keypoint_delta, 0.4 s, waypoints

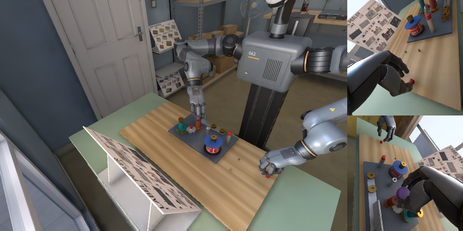R 88 533 649, -1 100 0, 6 0 -100, 32, tips 17 23 123, 26 72 125, 6 72 124, -14 42 56. L 335 605 377, 0 100 0, 100 0 -3, 27, tips 17 -25 123, 25 -69 125, 6 -68 125, -13 -40 67. Base. Camera 662, -4 64 77, 100 6 0

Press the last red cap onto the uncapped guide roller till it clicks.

R501505507502499488500499518t503523494i499488497m500489497r500500501 L500500499504501500495501501t500501500i500500500m500500500r500500500 B500500500
